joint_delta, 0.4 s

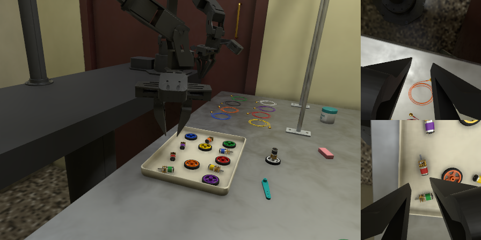R joints 44 29 92 2 59 108, 383 -153 75, -2 1 -100, 91 42 -1, 23. L joints 37 6 119 7 61 32, 300 262 121, -15 -3 -99, 1 100 -3, 23. Camera 607 -623 296, -37 86 -35, 91 41 4

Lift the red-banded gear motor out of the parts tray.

R499525500500475504500 L500500500500500500501
